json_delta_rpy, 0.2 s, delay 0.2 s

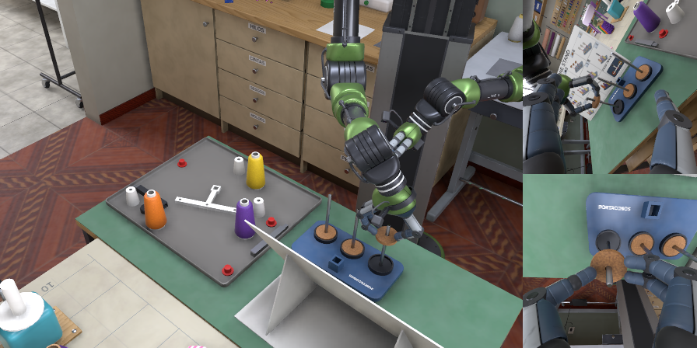R 542 23 942, -8 -1 -100, -20 -98 2, 34, tips 0 -26 129, 12 26 131, -12 26 131. L 376 -32 999, 87 -41 -28, -42 -30 -86, 126, tips 0 75 145, 12 -74 147, -12 -74 147. Base. Camera 1405 45 1787, -73 -27 -63, -35 94 0

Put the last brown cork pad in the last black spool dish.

{"right": {"position": {"x": -0.3, "y": 0.5, "z": -21.0}, "rotation": {"roll": -0.3, "pitch": 5.3, "yaw": 0.0}, "grip": 0.15}}
